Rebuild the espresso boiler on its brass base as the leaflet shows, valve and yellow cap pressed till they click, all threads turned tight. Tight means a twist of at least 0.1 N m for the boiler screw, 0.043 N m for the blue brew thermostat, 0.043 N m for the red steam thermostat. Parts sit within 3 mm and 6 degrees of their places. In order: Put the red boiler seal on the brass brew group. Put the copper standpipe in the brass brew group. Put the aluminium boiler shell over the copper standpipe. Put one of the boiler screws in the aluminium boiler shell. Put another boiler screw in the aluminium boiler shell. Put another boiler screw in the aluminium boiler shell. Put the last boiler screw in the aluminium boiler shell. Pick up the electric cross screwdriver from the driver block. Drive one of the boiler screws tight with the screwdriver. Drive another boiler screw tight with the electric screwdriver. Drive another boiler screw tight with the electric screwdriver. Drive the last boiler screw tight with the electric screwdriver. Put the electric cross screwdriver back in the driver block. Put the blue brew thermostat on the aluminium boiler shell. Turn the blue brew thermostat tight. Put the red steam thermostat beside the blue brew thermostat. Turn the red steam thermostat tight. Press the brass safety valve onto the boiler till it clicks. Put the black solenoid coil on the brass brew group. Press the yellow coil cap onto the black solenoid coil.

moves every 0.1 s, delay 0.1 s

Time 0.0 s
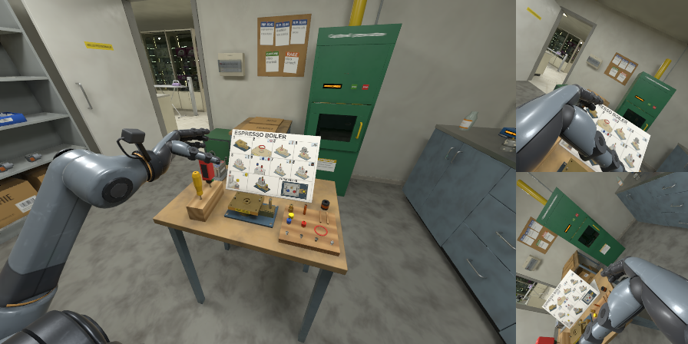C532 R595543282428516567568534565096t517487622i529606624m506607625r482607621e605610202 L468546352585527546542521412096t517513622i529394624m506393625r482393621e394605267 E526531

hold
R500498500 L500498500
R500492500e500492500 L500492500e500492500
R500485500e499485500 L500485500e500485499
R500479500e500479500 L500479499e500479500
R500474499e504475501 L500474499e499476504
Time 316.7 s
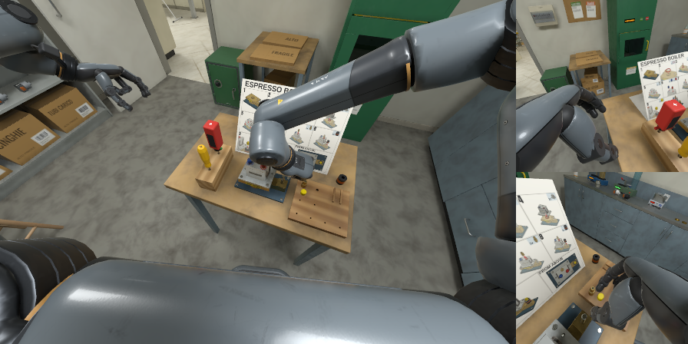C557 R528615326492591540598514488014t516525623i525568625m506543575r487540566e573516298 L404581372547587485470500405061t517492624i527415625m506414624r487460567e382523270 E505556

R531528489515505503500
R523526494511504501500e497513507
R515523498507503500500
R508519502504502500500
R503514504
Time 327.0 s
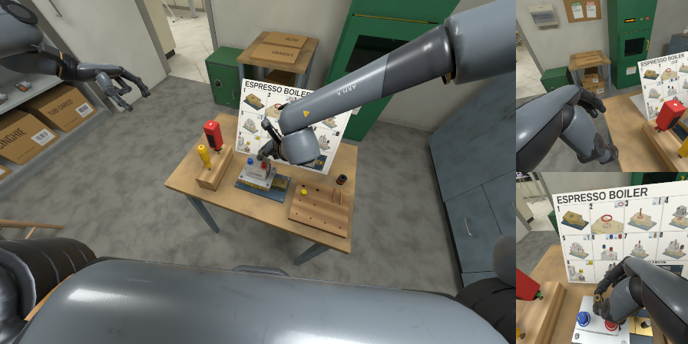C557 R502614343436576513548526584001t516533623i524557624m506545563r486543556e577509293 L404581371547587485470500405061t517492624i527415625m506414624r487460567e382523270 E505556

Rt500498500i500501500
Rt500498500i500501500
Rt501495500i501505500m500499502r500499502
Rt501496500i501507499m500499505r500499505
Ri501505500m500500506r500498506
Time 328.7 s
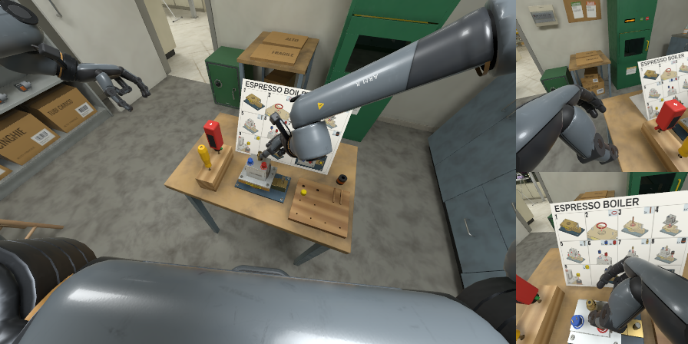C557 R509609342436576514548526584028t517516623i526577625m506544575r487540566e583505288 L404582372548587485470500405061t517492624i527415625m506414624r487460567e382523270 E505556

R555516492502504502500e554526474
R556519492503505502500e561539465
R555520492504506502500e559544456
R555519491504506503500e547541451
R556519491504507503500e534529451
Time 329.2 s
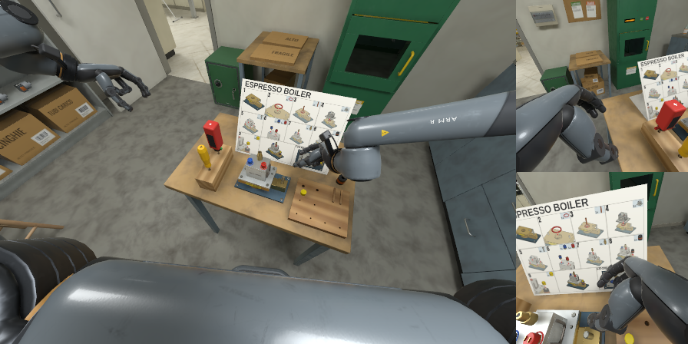C557 R538617339435572523555523580030t516514623i526578625m506544575r487540566e611520270 L404582371547587485470500405061t517492624i527415625m506414624r487460567e382523270 E505556

R556519491504507502500e524522453
R554519492504506502500e517517458
R543515494503505501500e510511470
R530510496502504501500e505506482
R525508497501503501500e504506484
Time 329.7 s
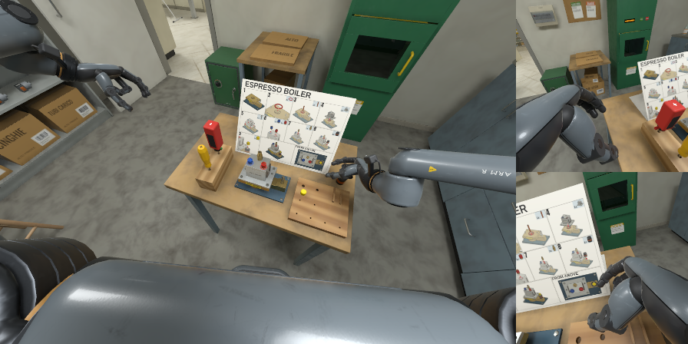C557 R567626335436568536563520575030t516514623i526578625m506544575r487540566e624532247 L404581372547587485470500405061t517492624i527415625m506414624r487460567e382523270 E505556

R524509497501502501500e504509484
R524509497502502501500e504510484
R524509497502503500500e504511483
R523509497501502500500e503511485
R523509497501502501500e502511487
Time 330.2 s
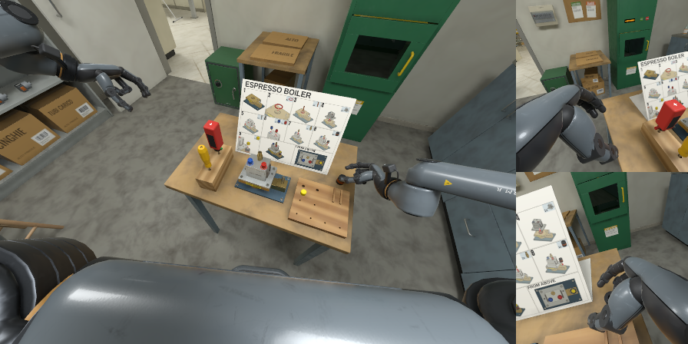C557 R581631333436566540566519573030t516514623i526578625m506544575r487540566e626537239 L404582372547587485470500405061t517492624i527415625m506414624r487460567e382523270 E505556

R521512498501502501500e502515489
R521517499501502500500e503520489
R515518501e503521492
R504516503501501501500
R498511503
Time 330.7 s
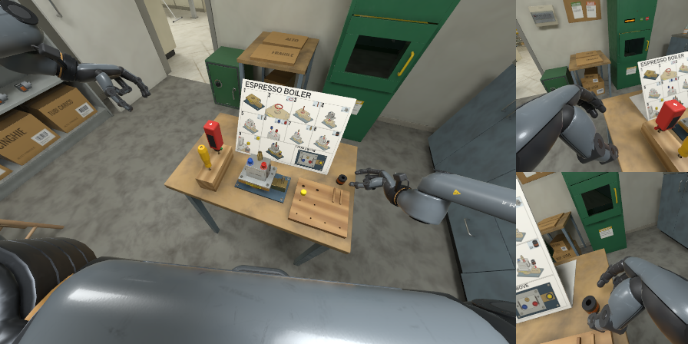C557 R592639333437565543568518571030t516514623i526578625m506544575r487540566e627546233 L404582372547587485470500405061t517492624i527415625m506414624r487460567e382523270 E505556

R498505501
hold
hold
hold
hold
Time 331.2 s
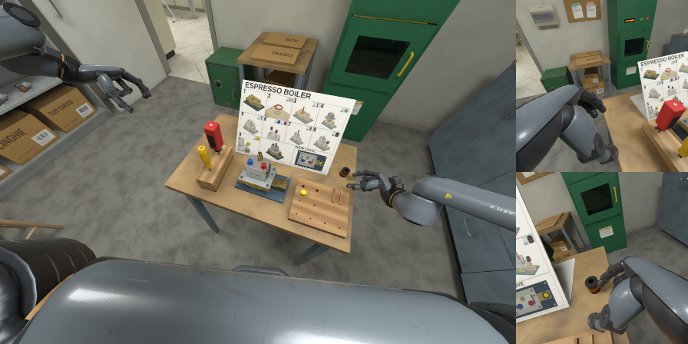C557 R592642333437564544568518571030t516514623i526578625m506544575r487540566e628550233 L404582372547587485470500405061t517492624i527415625m506414624r487460567e382523270 E505556

hold
R499489503
R497480506500502499500e499490500
R494485506500514499500e500507493
R492494504500525500500e501527489
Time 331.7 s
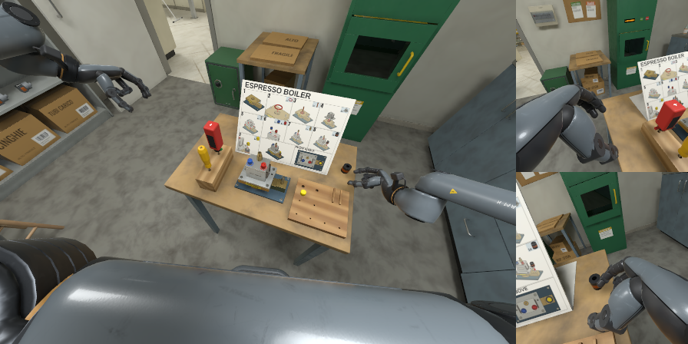C557 R591637335438564545569518570030t516514623i526578625m506544575r487540566e627546233 L404582372547587485470500405061t517492624i527415625m506414624r487460567e382523270 E505556

R495497503500525500500e500532492
R497499503500520500500e499528498
R496500504501517500500e496535497
R494499504500515500500e490554485
R495499502499511500500e496522503
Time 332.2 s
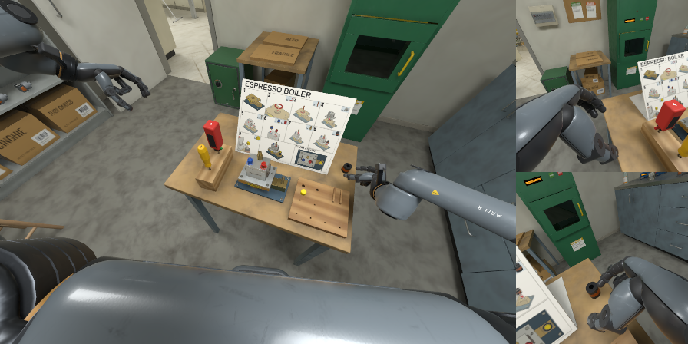C557 R589635337460564565591518538030t516514623i526578625m506544575r487540566e627562229 L403581372547587485470500405061t517492624i527415625m506414624r487460567e382523270 E505556

R502500499499507500500e504484518
R505499500
R502500500
hold
hold
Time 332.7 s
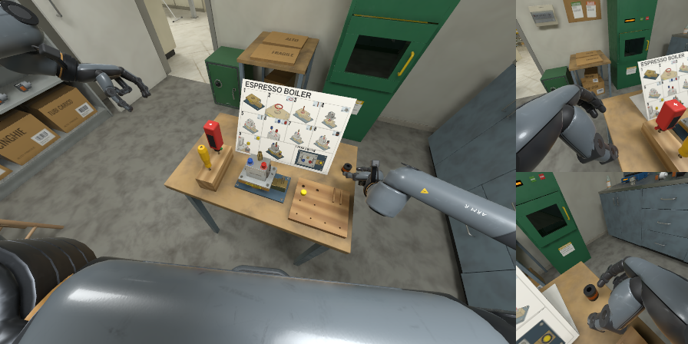C557 R590635338468565569595519527030t516514623i526578625m506544575r487540566e627564231 L404582371547587485470500405061t517492624i527415625m506414624r487460567e382523270 E505556

hold
hold
R495502502500503501500e501486521
R498502502500507501500e501471537
R503500502500509500500e499472535
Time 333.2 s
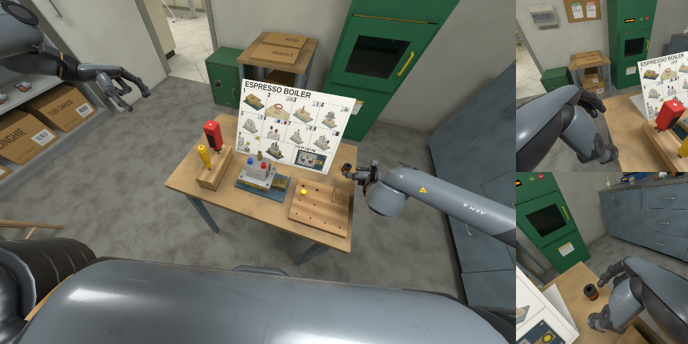C557 R588636338468565569595519525030t516514623i526578625m506544575r487540566e627562235 L404581372547587485470500405061t517492624i527415625m506414624r487460567e382523270 E505556

R504500501500509499500e497479530
R503500501500508499500e497490521
R502501501500508499500
R500503502499513500500
R498505503500520500500
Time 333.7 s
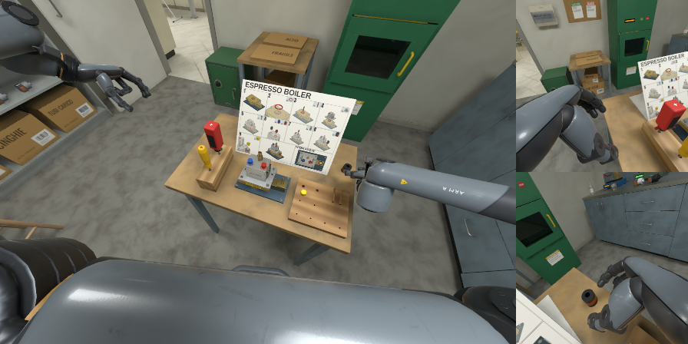C557 R590636339480564574598518510030t516514623i526578625m506544575r487540566e626554249 L404582372547587485470500405061t517492624i527415625m506414624r487460567e382523270 E505556

R497506505500523499500
R497508506500523499500
R498510506500516500500
R499511505501507500500
R501508503
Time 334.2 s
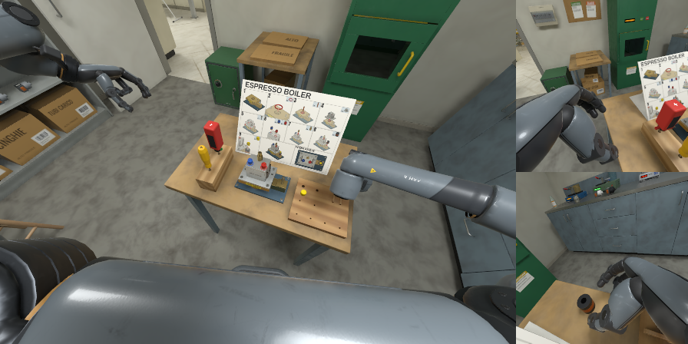C557 R590640341508565576595518474030t516514623i526578625m506544575r487540566e620568260 L404582371547587485470500405061t517492624i527415625m506414624r487460567e382523270 E505556

hold
R500500500
hold
hold
R501502504
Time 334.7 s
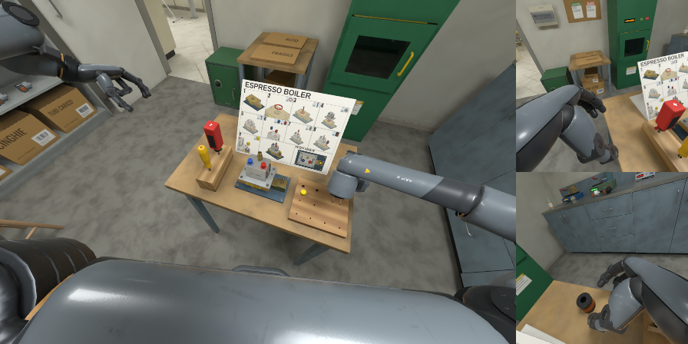C557 R590642342510564576594518473030t516514623i526578625m506544575r487540566e619570261 L404582372547587485470500405061t517492624i527415625m506414624r487460567e382523270 E505556

R504505511499500500500
R505508515
R505510516
R504510514
R502508511500500499500
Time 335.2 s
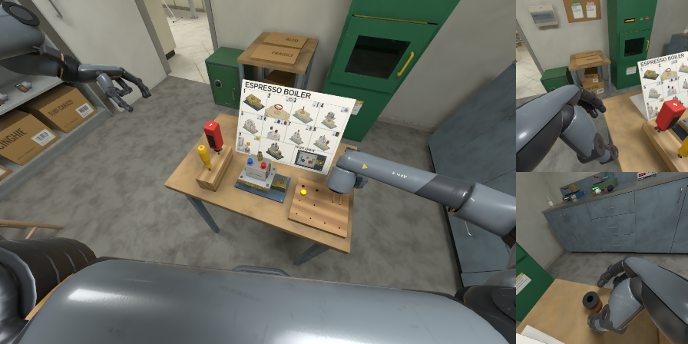C557 R592645348510565576594518472030t516514623i526578625m506544575r487540566e617572264 L404582372547587485470500405061t517492624i527415625m506414624r487460567e382523270 E505556

R501505506
hold
hold
Rt500501500
Rt500505500i499495500
hold
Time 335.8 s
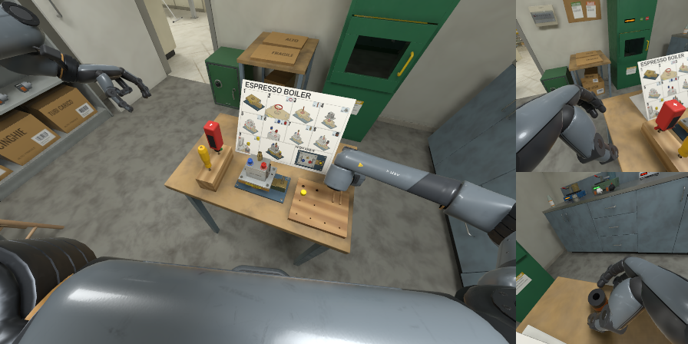C557 R593648351510564576595517472030t516514623i526578625m506544575r487540566e616574265 L404582372547587485470500405061t517492624i527415625m506414624r487460567e382523270 E505556

Rt500505500
Rt500504500i499495500
Rt500503500i499495500
Rt500503500i499495500
Rt500503500i499495500
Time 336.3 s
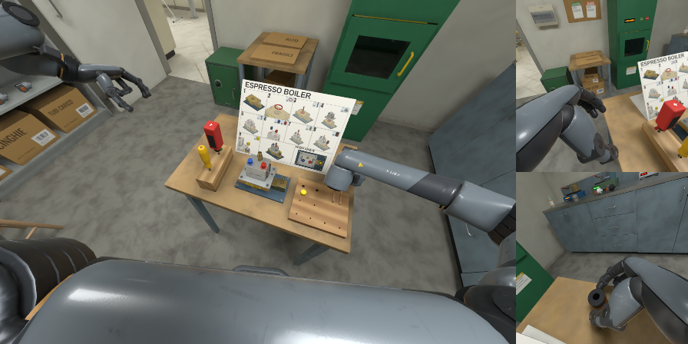C557 R593648351510564576595517472020t517521623i526570625m506544575r487540566e616574265 L404582372547587485470500405061t517492624i527415625m506414624r487460567e382523270 E505556

Rt500504500i499495500
Ri499495500
Rt500499500i500499500
Rt501505499i500493498m500500499
Rt501512498i499488496m500500497r500500497
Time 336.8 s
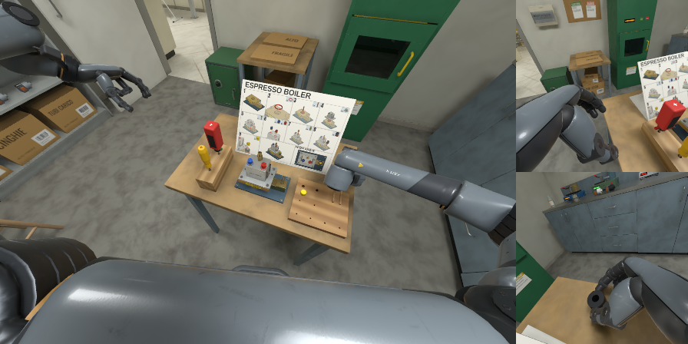C557 R593648351510564576595517472015t516523624i525566625m506544575r487540566e616574265 L404582372547587485470500405061t517492624i527415625m506414624r487460567e382523270 E505556

Rt502516497i499485495
Rt502516496m500500497r500500497
Rt502516496i499484495m500500497r500500497
Rm500500497r500500497
R500500500m500500497r500500497
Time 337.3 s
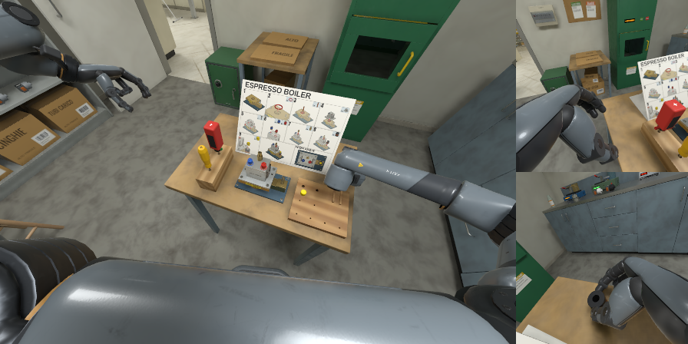C557 R593648351510564576595517472013t516525623i525564625m506544571r487540563e616574265 L404582372547587485470500405061t517492624i527415625m506414624r487460567e382523270 E505556

Rm500500497r500500497
hold
R500492500m500500497r500501498
R500481500500499500500
R501466500500498500500
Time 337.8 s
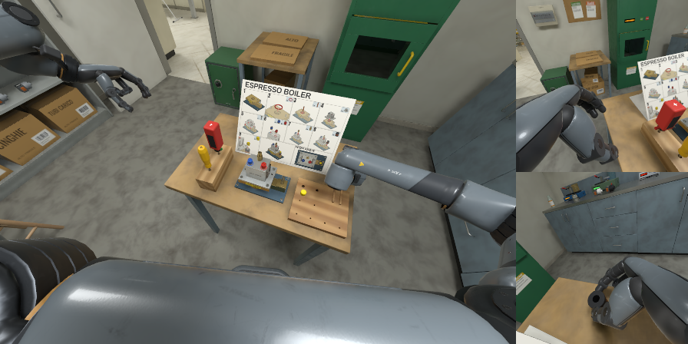C557 R593645351510565576595517472013t515525623i525564625m506544566r487541558e616573265 L404582371547587485470500405061t517492624i527415625m506414624r487460567e382523270 E505556

R501455500500496500500t504515497m500501498r500501498
R495449501500493500500
R485448503500491500500
R469459505500491500500
R453477508500490500500
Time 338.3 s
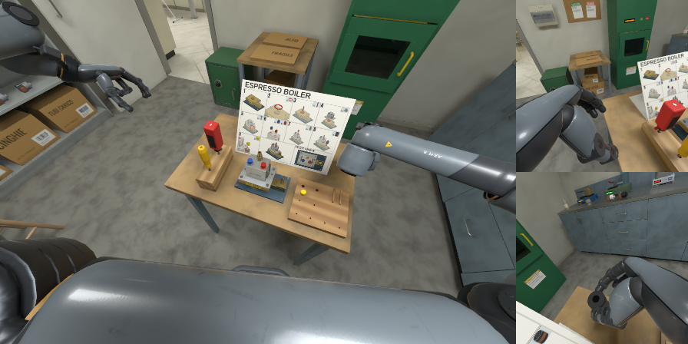C557 R588620352501565576597517484013t515525623i525564625m506545564r486542556e621560262 L404582372547587485470500405061t517492624i527415625m506414624r487460567e382523270 E505556

R443491510500489500500
R440497511501489500500
R439499510501488501500
R440501509500488501500
R440500505500488500500t505516496r500501500e473502533
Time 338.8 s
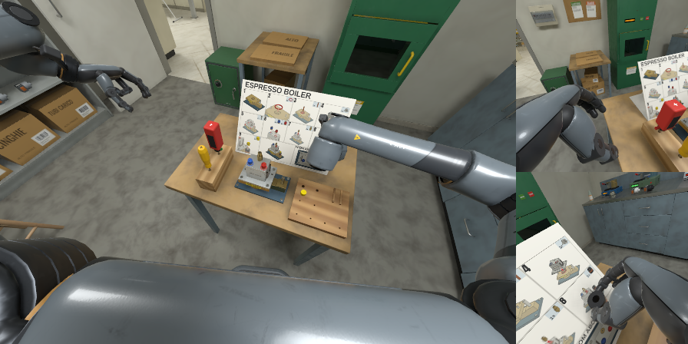C557 R556617357485564575598518505013t515525623i525564625m506545564r486542556e613565274 L404582371547587485470500405061t517492624i527415625m506414624r487460567e382523270 E505556

R441500498500489500500e473490534
R450500483500489500500e478484526
R460500464500489501500e488481516
R474500453500491501500e492481510
R483500451500493500500e494481509
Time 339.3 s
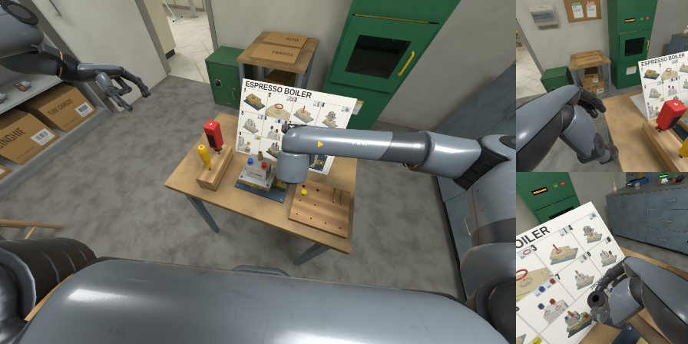C557 R528616347469564570595518525013t517525624i525564625m506545564r486543556e601560289 L404582371548587485470500405061t517492624i527415625m506414624r487460567e382523270 E505556

R489504458500494500500e490483509
R492509467499496500500e489483511
R495513479499498500500e486488511
R498514491e487492509
R500511498e492495506
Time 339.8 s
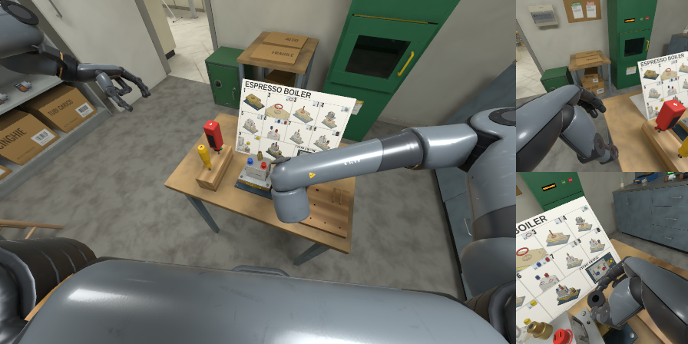C557 R523621330464564568593518533013t517525624i525564625m506545564r486543556e595552295 L404582372547587485470500405061t517492624i527415625m506414624r487460567e382523270 E505556

hold
hold
hold
hold
R501501500
R503502500e498495501
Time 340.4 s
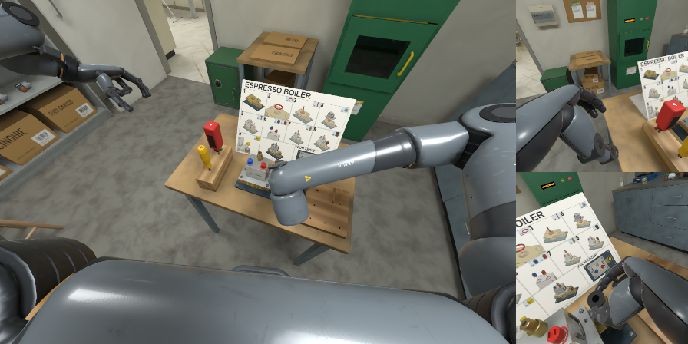C557 R523623330464564568593518533013t517525624i525564625m506545564r486543556e592551297 L404582372547587485470500405061t517492624i527415625m506414624r487460567e382523270 E505556

R504503500500500499500e497494502
R502502499e496494503
R501502499e497495503
R500502500e497497502
R500501500
